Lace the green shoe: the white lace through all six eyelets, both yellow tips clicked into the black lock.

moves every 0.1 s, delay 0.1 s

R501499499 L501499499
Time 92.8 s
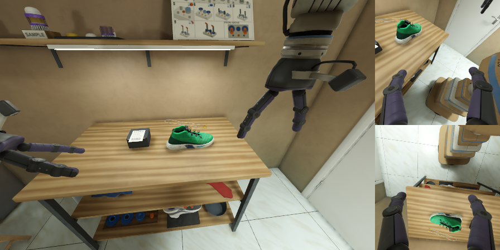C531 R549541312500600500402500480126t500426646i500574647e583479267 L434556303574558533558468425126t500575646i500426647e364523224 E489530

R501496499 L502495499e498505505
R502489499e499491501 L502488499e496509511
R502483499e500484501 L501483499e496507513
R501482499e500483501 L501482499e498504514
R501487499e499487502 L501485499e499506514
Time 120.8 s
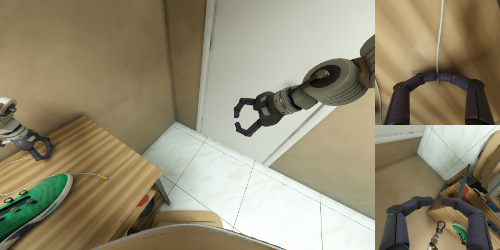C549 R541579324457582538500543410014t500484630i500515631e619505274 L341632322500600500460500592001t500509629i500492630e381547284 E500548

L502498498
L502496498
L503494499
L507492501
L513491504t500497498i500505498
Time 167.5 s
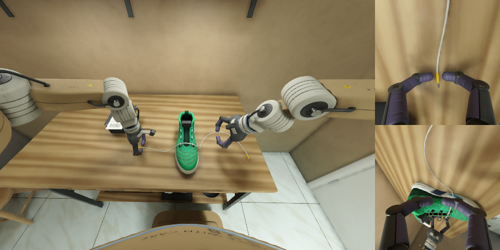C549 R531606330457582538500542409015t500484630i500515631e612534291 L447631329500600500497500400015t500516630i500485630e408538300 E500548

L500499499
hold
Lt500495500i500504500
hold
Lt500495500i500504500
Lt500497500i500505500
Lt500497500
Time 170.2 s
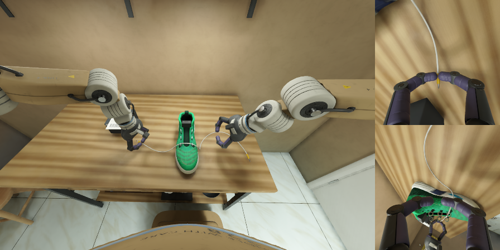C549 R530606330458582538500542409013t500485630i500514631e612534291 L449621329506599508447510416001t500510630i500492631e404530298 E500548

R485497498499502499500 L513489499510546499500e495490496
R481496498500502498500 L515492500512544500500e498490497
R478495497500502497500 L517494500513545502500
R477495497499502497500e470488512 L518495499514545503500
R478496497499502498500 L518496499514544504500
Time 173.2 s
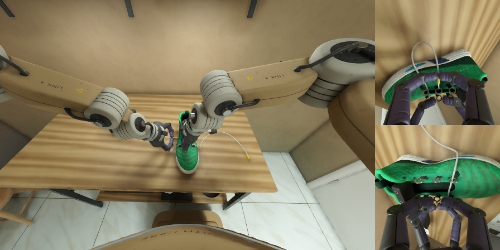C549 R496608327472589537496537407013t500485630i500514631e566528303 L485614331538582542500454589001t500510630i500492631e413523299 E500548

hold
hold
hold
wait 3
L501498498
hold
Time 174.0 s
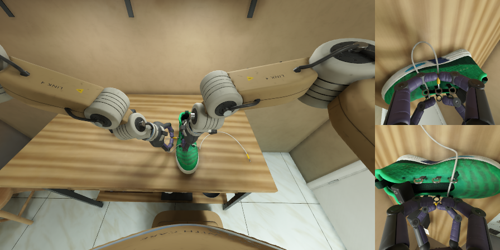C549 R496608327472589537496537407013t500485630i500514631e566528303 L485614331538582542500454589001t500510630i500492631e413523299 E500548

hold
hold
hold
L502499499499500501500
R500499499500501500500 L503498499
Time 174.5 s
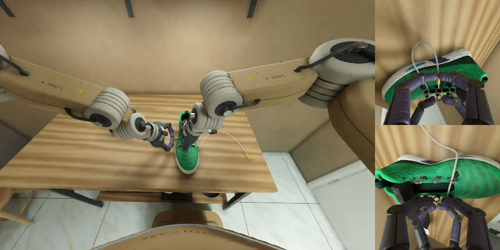C549 R496608327472589537496537407013t500485630i500514631e566528303 L485614330538582542500454589001t500510630i500492631e413523299 E500548

R500499500 L505497499500499502500
R500500500 L507497498501499503500
R501501500 L508496498
R500501500 L508496498
R499501500 L508496497
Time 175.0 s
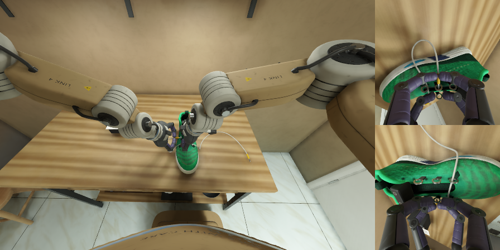C549 R496609328472589537495537407013t500485630i500514631e566528303 L488613330535583543501454589001t500510630i500492631e418521300 E500548

R499502500 L508495497
R500502501 L508495497
R500502500 L507496497
R500501499 L505497498
R500500499 L503498499
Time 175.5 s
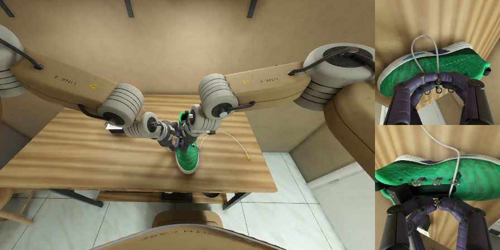C549 R495611328472589537495537407013t500485630i500514631e565530303 L491611329535583543501454589001t500510630i500492631e422520300 E500548

L502498499
hold
hold
R500499499
Ri500501500
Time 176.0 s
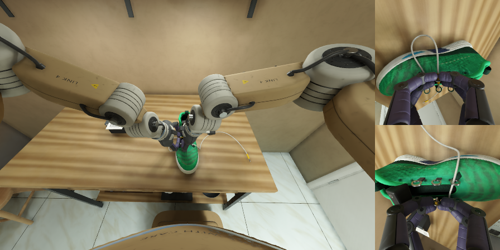C549 R495611329472589537495537407013t500485630i500514631e565530303 L492611329535583543501454589001t500510630i500492631e423520300 E500548

hold
hold
hold
Rt500505500i500495500
hold
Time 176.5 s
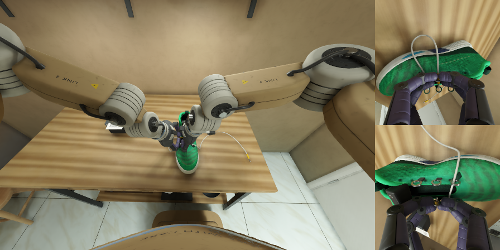C549 R495611329472589537495537407013t500485630i500515631e565530303 L492611329535583543501454589001t500510630i500492631e423520300 E500548

Ri500495500
Rt500499500i500495500
Rt500498500i500495500
Ri500494500
Rt500501499i500498498
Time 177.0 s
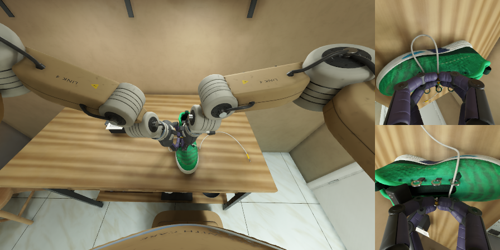C549 R495611329472589537496537407005t500487630i500509631e565530303 L492611329535583543501454589001t500510630i500492631e423520300 E500548

Rt500503498i500497497
Ri500497497
Rt500502499i500498498
Ri500497499
hold
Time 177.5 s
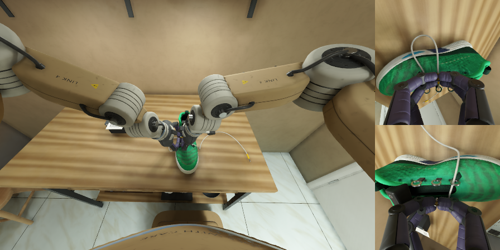C549 R495611329472589537495537407004t500488629i500508630e565530303 L492611329535583543501454589001t500510630i500492631e423520300 E500548

hold
hold
hold
hold
hold
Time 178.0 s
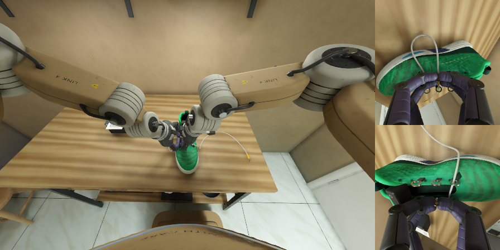C549 R495611329472589537496537407004t500488629i500508631e565530303 L492611329535583543501454589001t500510630i500492631e423520300 E500548

hold
hold
Rt500502500i500496498 Lt500497498i500503498
Lt500499500i500501500
Rt500503499 Lt500502500i500498500
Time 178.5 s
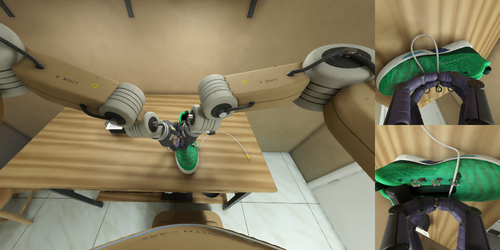C549 R495611329472589537495537407003t500488630i500508631e565530303 L492611329535583543501454589001t500510630i500492631e423520300 E500548

Lt500504500i500496500
Ri500495498 Lt500508501i500492500
Lt500505500
hold
hold
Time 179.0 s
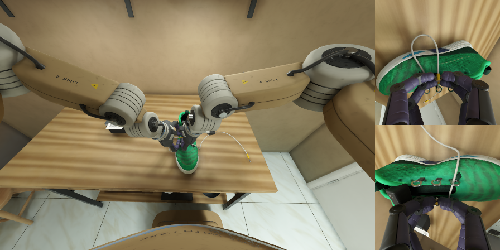C549 R495611329472589537495537407003t500489630i500508631e565530303 L492611329535583543501454589014t500516631i500486631e423520300 E500548

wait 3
L500498498
R501498499 L499497498
R502498499 L498496498
R504497498 L496496497
R506496497 L494495497
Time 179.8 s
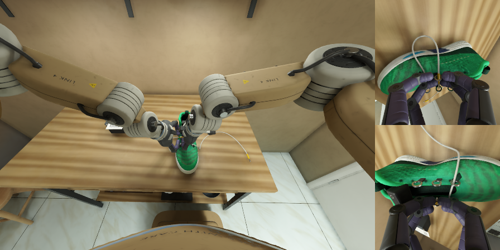C549 R496611329472589537495537407003t500489630i500508631e565530303 L491610329535583543501454589015t500516630i500484631e422519300 E500548

R507496497 L492495497
R508496497 L489496498
R508495497 L489498498
R508495497 L491499499
R510494497 L493499499
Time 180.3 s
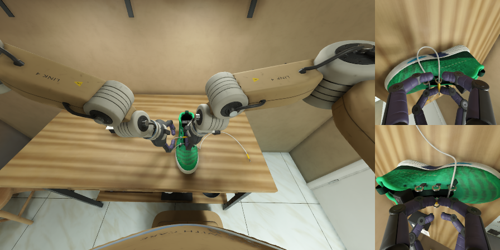C549 R500609327472589537495537407003t500489630i500508631e569529303 L486609328535583543501454589015t500516630i500484631e417518299 E500548

R511493498499499499500
R512493499497497499500
R514491500495495499500
R515490501494493498500 L500499500
R516491503494492499500e517493497 L497498500499500500500e497497498
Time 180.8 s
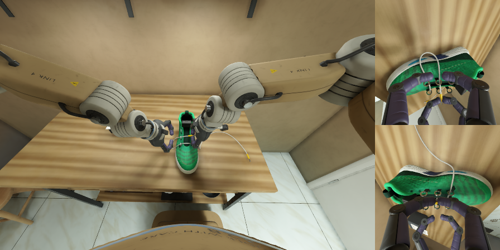C549 R506605327471591531501532405003t500489630i500508631e576526302 L485609328535583543501454589015t500516630i500484631e415519299 E500548

R516494504494493501500 L493497499499500499500
R518497505496493503500 L487496500499501498500
R518499506498492505500 L483495502499501498500
R519501506498492507500 L480495502499501497500
R521502507498492508500 L478495502499501497500
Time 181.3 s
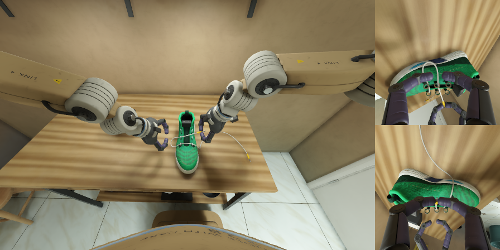C549 R515604330463591519514526404003t500489630i500508631e589526300 L478608329538583541500456590015t500516630i500484631e408518296 E500548

R520502507499492507500 L479495501499501497500
R520502507498493506500 L481495502499501498500
R519502506498495506500 L486496501499501498500
R519502505497496506500 L492497500
R519503505497497505500 L497498499
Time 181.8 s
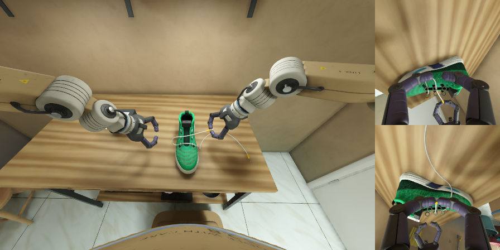C549 R526605334450586510523524406003t500489630i500508631e603531296 L469606330542582538500458591015t500516630i500484631e394520290 E500548

R518503505497497504500
R518504504496497504500
R518503504496498504500
R518503504497498503500 L500499499
R516504503497497503500
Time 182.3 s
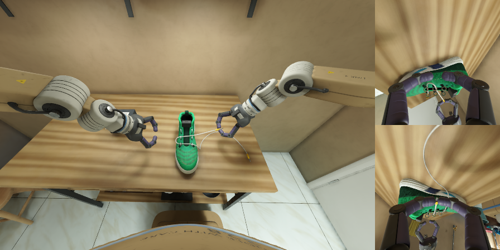C549 R535608337443582502526520405003t500489630i500508631e609535293 L468606330542582538500458591015t500516630i500484631e392520290 E500548

R513506503497497502500
R507509502498497499500
R498514499499497495500
R491518497500497492500
R486521497500497491500
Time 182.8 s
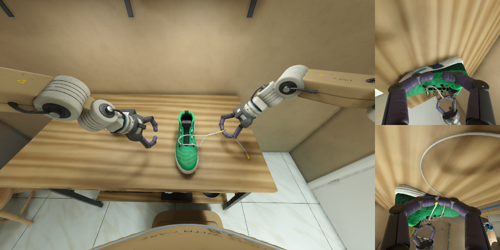C549 R539614338445583495532515406003t500489630i500508631e606536294 L468606330542582538500458591015t500516630i500484631e392520290 E500548

R485522497501497490500
R485522497501497490500
R488520496501497491500t500503498
R491518497501498494500i500496498
R495514498501499497500
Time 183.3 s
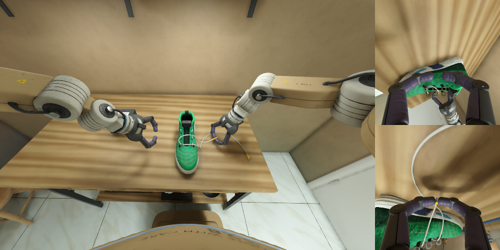C549 R532626337460591493540510409002t500489630i500508631e593539300 L468606330542582538500458591015t500516630i500484631e393520289 E500548

R498510498
R500505498
hold
hold
hold
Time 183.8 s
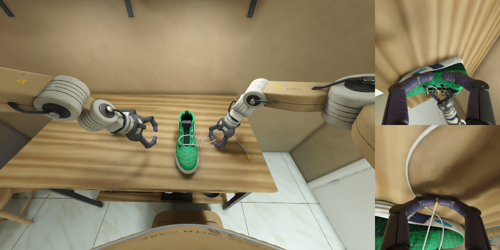C549 R531631337462592493540510409002t500489630i500508631e590542301 L468606330542582538500458591015t500516630i500484631e392520290 E500548

hold
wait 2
Lt500501501i500499501
Lt500511509i500489509
Lt500529516i500469517
Lt500545515i500451515
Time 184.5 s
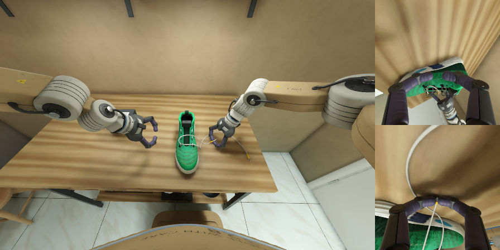C549 R531631337462592493540510409002t500489630i500508631e590542301 L468606330542582538500458591020t500519633i500482633e393520290 E500548

Lt500542508i500454507
Lt500530500
Lt500516498i500486498
hold
hold
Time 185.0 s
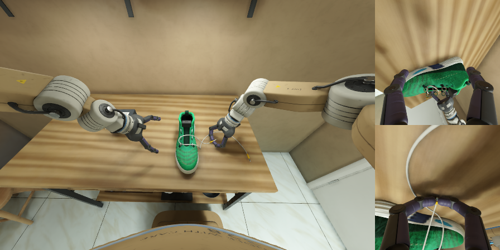C549 R531631337462592493540510409002t500489630i500508631e590542301 L468606330542582538500458591126t500572647i500428647e393520290 E500548

Rt500501500i500498499
Rt500501500i500499500
Rt500498500i500502500
Rt500496500i500504500
Rt500494500i500508499
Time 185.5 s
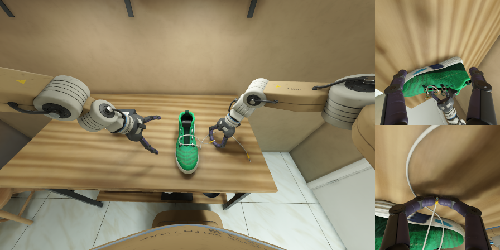C549 R531631337462592493540510409005t500488630i500509632e590542301 L468606330542582538500458591126t500575646i500426647e393520290 E500548

Rt500495500
Rt500499500i500504500
Ri500501500
R500498499
R500497499
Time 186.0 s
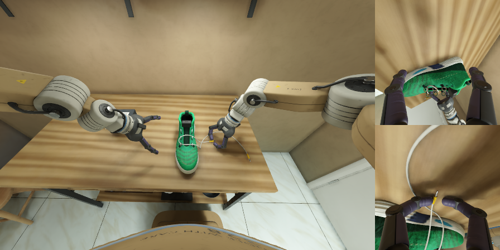C549 R531631337462592493540510409016t500484630i500516631e590542301 L468606330542582538500458591126t500575646i500426647e393520290 E500548

R500495499
R500492499500501499500
R500488498499504499500
R500486498496510498500
R499487498493519496500
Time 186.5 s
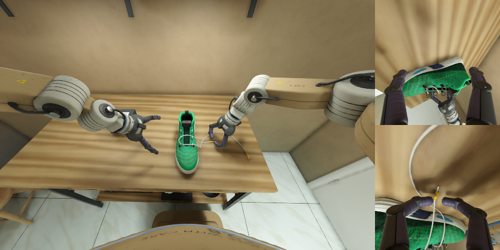C549 R531627337463593494536508407015t500484630i500516631e590540301 L468606330542582538500458591126t500575646i500426647e393520290 E500548

R497489498490528495500e492495503
R497491498488535493500
R497493498487539492500
R497494497487542492500
R497494497488544493500
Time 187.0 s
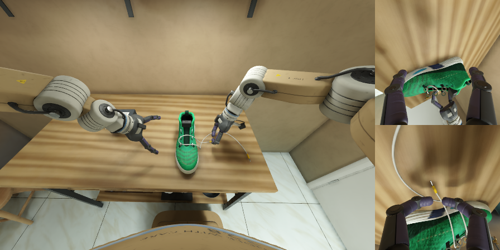C549 R530622337470595495475487404015t500484630i500516631e587538302 L468606330542582538500458591126t500575646i500426647e393520290 E500548

R497494498490543493500
R497495498490544492500e484497502
R497496497490544493500e484494502 Le502499501
R498497498492544493500e484494503
R498499498493544493500e483493502
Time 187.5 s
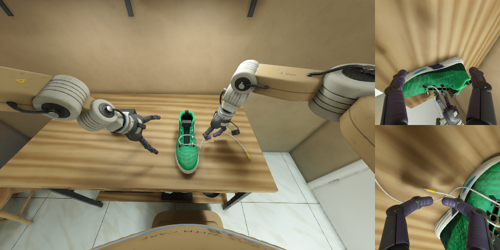C549 R528620336480598497412480457015t500484630i500516631e581538303 L468606330542582538500458591126t500575646i500426647e393520289 E500548

R498502498494545493500
R499503498495544494500e485498502
R499504497496544494500e484495502
R498504498497544494500e482498501
R498504498497546494500e481501500
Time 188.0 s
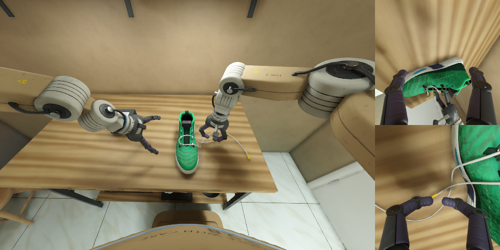C549 R527623336491600499409492540015t500484630i500516631e574535303 L468606330542582538500458591126t500575646i500426647e393520290 E500548

R499503498498538496500e485497501
R500501498500520498500
hold
hold
R501498499500500500500
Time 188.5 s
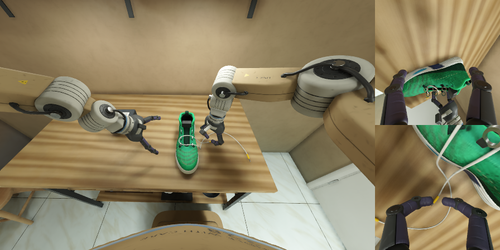C549 R527625336496600500434498575015t500484630i500516631e569535303 L468606330542582538500458591126t500575646i500426647e393520290 E500548

hold
hold
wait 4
R501500498500514499500
R501502498500526497500e491504500
R500502498500524497500
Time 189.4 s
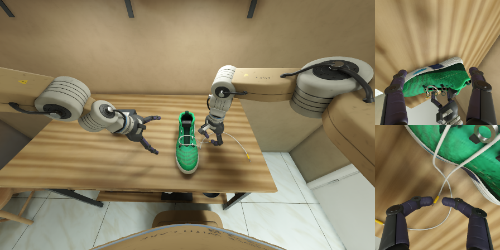C549 R527625336497600500445499583015t500484630i500516631e568535303 L468606330542582538500458591126t500575646i500426647e393520290 E500548

R500500499500516498500
hold
R501500498500502500500
hold
hold
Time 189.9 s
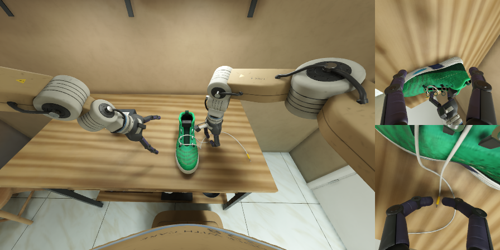C549 R527625335500600500463500593015t500484630i500516631e566536303 L468606330542582538500458591126t500575646i500426647e393519289 E500548

R503500500500503500500 Lt500494500i500506500
R504502501500507500500 Lt500488500i500512500
R504505502500509500500
R504508503501509500500 Lt500491499i500509499
R503509502501506500500 Lt500493499i500509499
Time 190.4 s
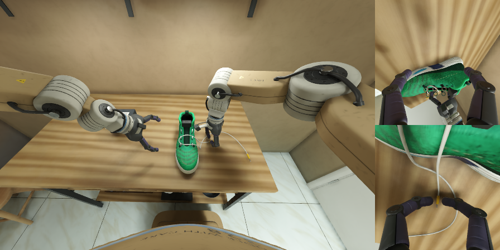C549 R528627337500600500473500596015t500484630i500516631e566537303 L468606330542582538500458591109t500563646i500438647e393520289 E500548

R502508500500503500500 Lt500494500i500510500
R501506498 Lt500494500i500511500
R501504498 Lt500493500i500511500
Lt500493500i500511500
Lt500493500i500511500
